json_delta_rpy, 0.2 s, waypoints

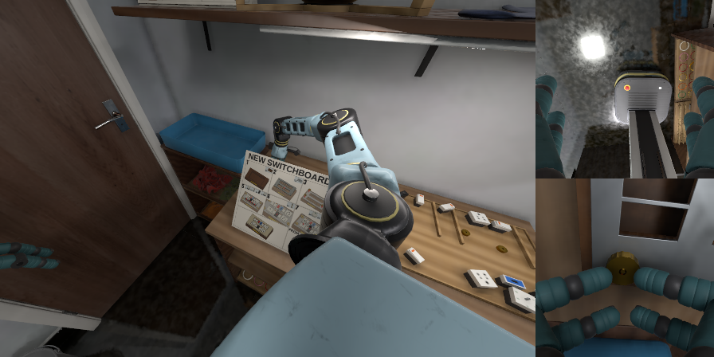R 440 -621 43, 8 2 -100, -26 97 0, 14, tips 18 -16 108, 19 14 107, -19 12 107, -19 -12 107. L 523 143 270, 0 0 -100, 0 -100 0, 112, tips 19 66 131, 19 -66 131, -19 -66 131, -19 66 131. Base. Head -54 46. Camera 100 -65 625, 40 -57 -72, -81 -58 0

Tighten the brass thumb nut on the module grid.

{"right": {"position": {"x": -1.2, "y": -2.5, "z": -5.0}, "rotation": {"roll": 0.3, "pitch": -0.3, "yaw": -6.5}, "grip": 0.09, "thumb": {"thumb_x": 0.0, "thumb_y": 2.7, "thumb_z": 0.0}, "index": {"index_x": 0.0, "index_y": -1.1, "index_z": 1.0}, "middle": {"middle_x": 0.0, "middle_y": 0.5, "middle_z": 0.3}, "ring": {"ring_x": 0.0, "ring_y": -0.5, "ring_z": 0.3}}, "left": {"position": {"x": 0.4, "y": -0.7, "z": 0.0}}, "head": {"pan": 0.2, "tilt": 0.0}}
